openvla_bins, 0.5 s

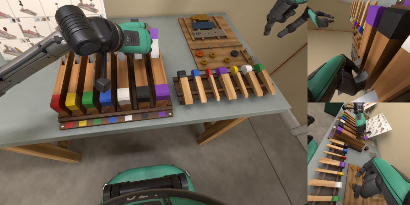R 337 -196 377, -3 47 88, -98 -20 8, 11, tips 15 28 124, 15 65 126, 6 43 74, -10 40 66, -22 39 59. L -52 -172 443, -12 -25 96, -99 11 -9, 10, tips 15 -29 124, 15 -63 126, 7 -44 67, -10 -42 59, -21 -41 54. Base. Camera 1196, 3 -48 -88

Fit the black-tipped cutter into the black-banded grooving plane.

92 142 134 129 117 109 25 128 129 128 128 127 128 128 128 128 128 128 128 128 128 128 129 129 120 126 128 128 27 128 134 129 127 121 130 128 128 128 128 128 128 128 128 128 128 128 128
